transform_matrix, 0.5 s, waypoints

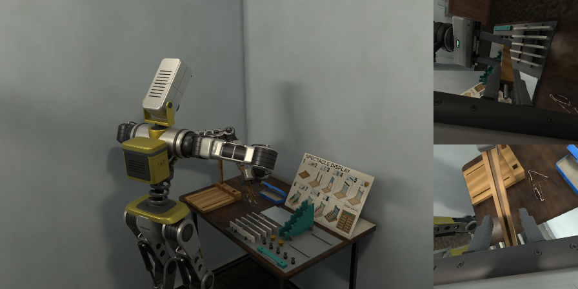R 322 -272 211, 35 64 -69, 80 -58 -13, 44. L 380 -204 265, -54 -62 -56, 24 52 -82, 17. Base. Camera -1162 -1115 1018, 78 53 -33, 54 -84 -6
right matrix: 0.485 0.803 0.348 0.322 0.507 -0.582 0.636 -0.272 0.713 -0.132 -0.688 0.211; gripper: 0.044
left matrix: -0.804 0.245 -0.542 0.380 0.580 0.524 -0.624 -0.204 0.131 -0.816 -0.563 0.265; gripper: 0.017
base: 0.000 0.000 0.000

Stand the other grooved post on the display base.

right matrix: 0.598 0.711 0.369 0.322 0.508 -0.693 0.512 -0.300 0.619 -0.119 -0.776 0.226
left matrix: -0.825 0.237 -0.512 0.385 0.545 0.570 -0.615 -0.199 0.146 -0.787 -0.599 0.266; gripper: 0.000
